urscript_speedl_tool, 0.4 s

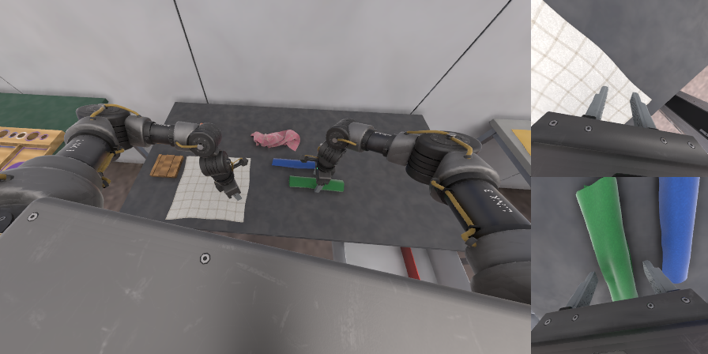R 229 695 380, 0 100 -1, 9 1 100, 81. L -117 652 302, 17 99 -1, 44 -9 -89, 40. Base. Head 12 60. Camera 1524, 0 87 50, 100 0 0

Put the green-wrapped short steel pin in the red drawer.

speedl(in_tool([-0.001, 0.000, 0.022, 0.00, 0.00, 0.00]), a=5) # right
rq_move(68) # right
speedl(in_tool([0.000, 0.000, 0.000, 0.00, 0.00, 0.00]), a=5) # left
rq_move(161) # left
set_base([0.000, 0.000, 0.000])
set_head([0.00, 0.00])
